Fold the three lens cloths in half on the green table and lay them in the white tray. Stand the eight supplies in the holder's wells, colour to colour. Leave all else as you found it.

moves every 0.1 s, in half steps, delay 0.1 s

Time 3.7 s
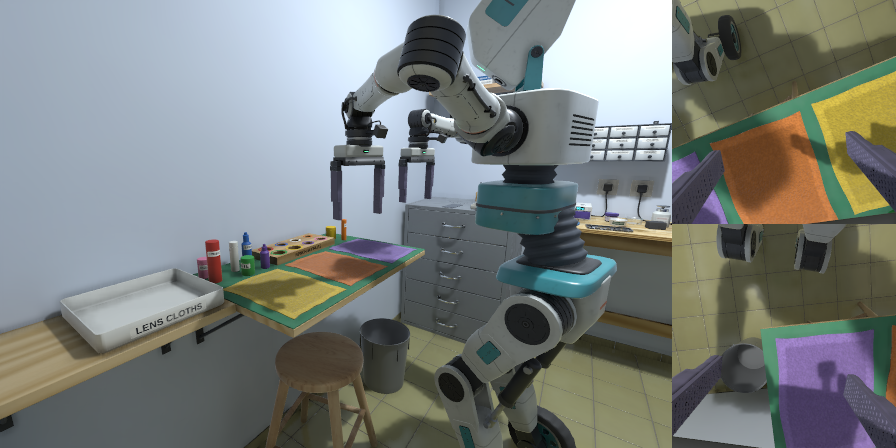C513 R569543523500600500421500438128e629483568 L513543450500600500421500438128e534468378

hold
R499500498
R501502491496502499500
R502506480489504499500
R502508468483508499500e503506503
R502508455476512497500e503508503
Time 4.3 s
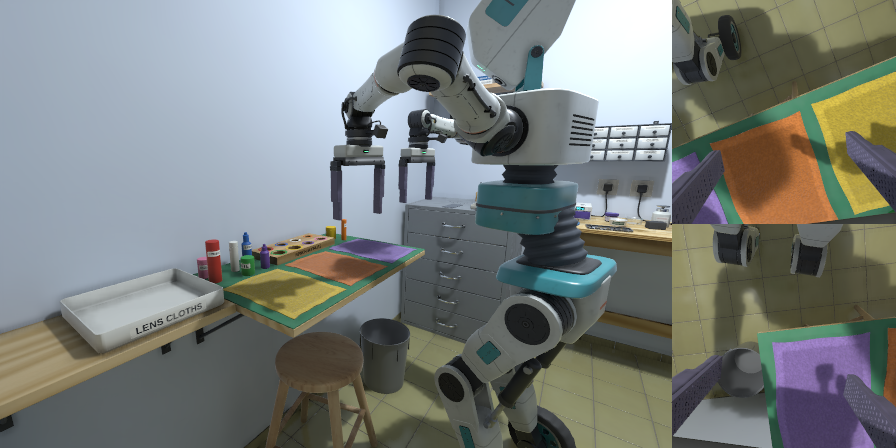C513 R569543521500600496420498440128e629484568 L513543450500600500421500438128e534468378

R503508442469514495500e506516506
R503504432460520494500e509526510
R502498422453524492500e512528511
R497486413448530489500e509530510
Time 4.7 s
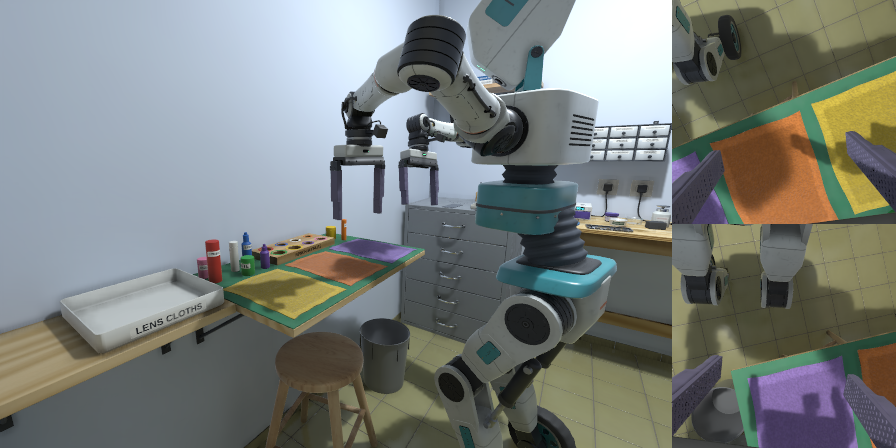C513 R570545509502596474414488451128e630487569 L513542450500600500421500438128e534468378

R492474408443534485500e514532510
R485460408438540482500e513538508
R475444416434546477500e518538511
R462432428429550470500e518540509
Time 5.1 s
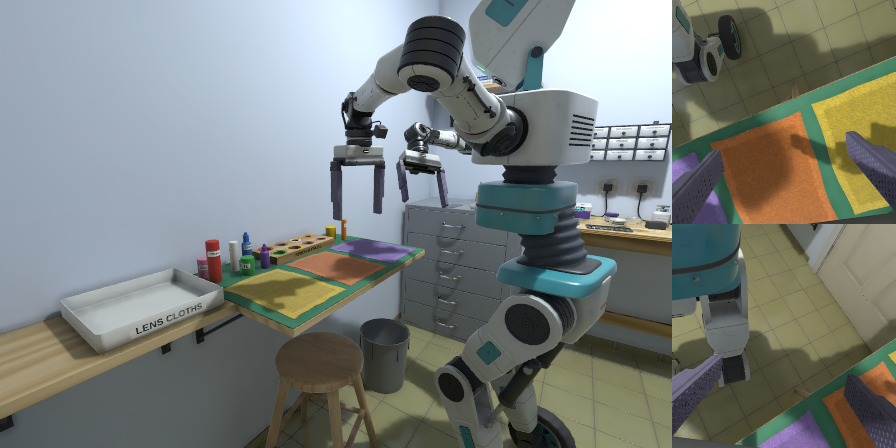C513 R568539489499577436403484481128e633494571 L513542450500600500421500438128e534467378

R447422448425554463500e519550507
R431414470421558458500e523550507
R416418500420562452500e525548507
R402430536417564445500e529552505
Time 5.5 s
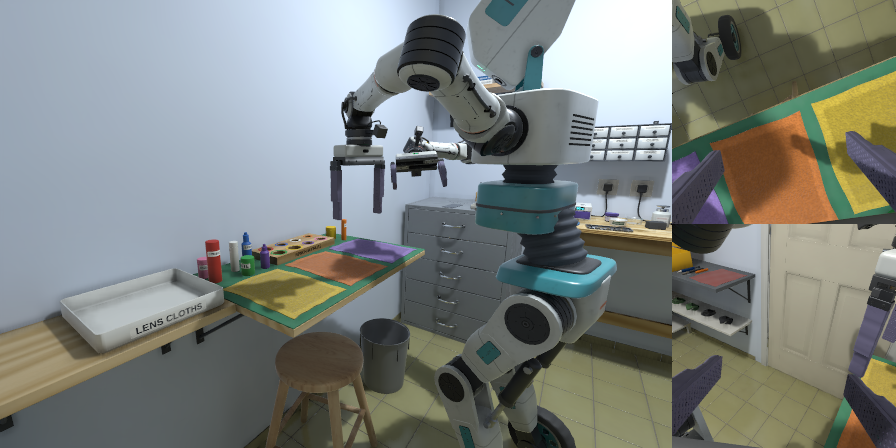C513 R555520477478529407406520528128e638505573 L513543450500600500421500438128e534468378

R394450568415566437500e532556502
R389482599415566431500e534558500
R393520625413566425500e535554499
R405560642412566421500e537554497
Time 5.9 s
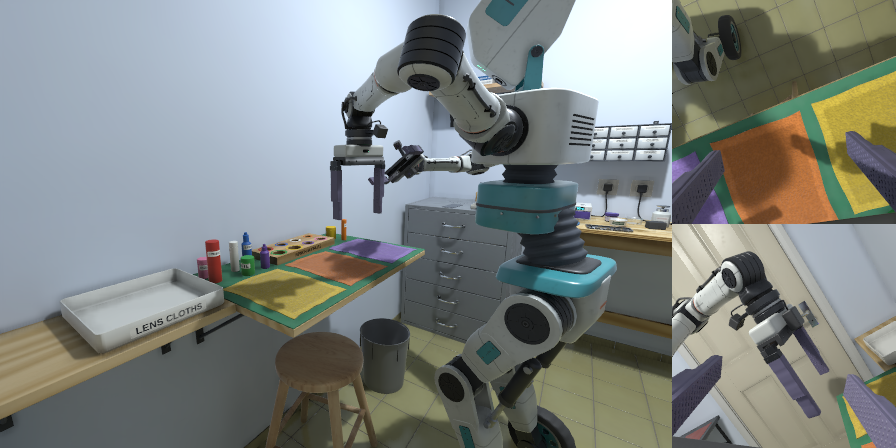C513 R534512490443496418442573536128e643514573 L513542450500600500421500438128e534468378

R422592643415564424500e531554492
R432590616429560437500
R439564572452550450500
R448542529468538458500e473538462
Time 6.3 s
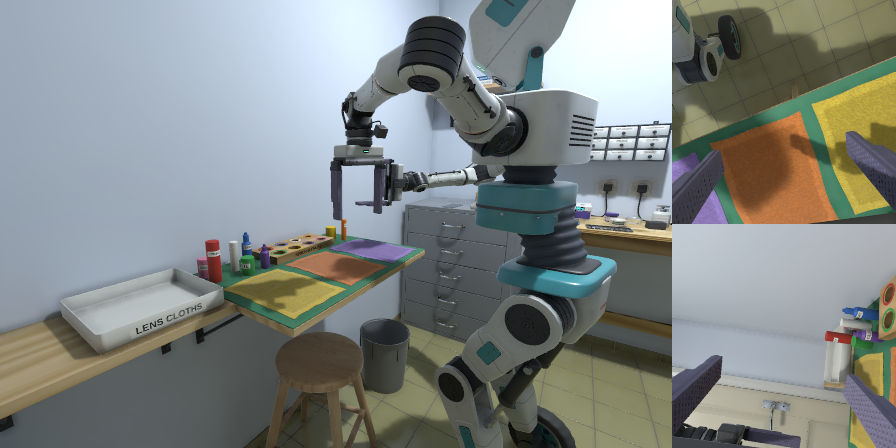C513 R516528519410499457502600493128e648524571 L513543451500600500421500438128e534468378

R464544499474526458500e469542455
R484556476476514453500e469536455
R500566466479506448500e465520463
R509578474485502440500e460488479
